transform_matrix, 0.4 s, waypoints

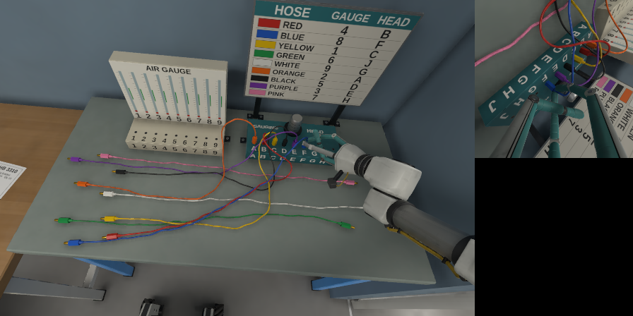R 712 -428 74, 69 44 -57, 49 30 82, 36, tips 0 53 154, 7 6 200, -8 7 201. Base. Camera 236 -191 692, 54 -1 -84, 7 -100 6
matrix: -0.536 0.487 0.689 0.712 0.844 0.304 0.442 -0.428 0.005 0.819 -0.574 0.074; gripper: 0.036; thumb: 0.000 0.053 0.154; index: 0.007 0.006 0.200; middle: -0.008 0.007 0.201
base: 0.000 0.000 0.000

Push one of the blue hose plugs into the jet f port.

matrix: -0.537 0.487 0.689 0.712 0.844 0.305 0.441 -0.427 0.005 0.818 -0.575 0.076; gripper: 0.034; thumb: 0.000 0.054 0.154; index: 0.005 0.009 0.199; middle: -0.004 0.008 0.199
base: 0.000 0.001 0.000
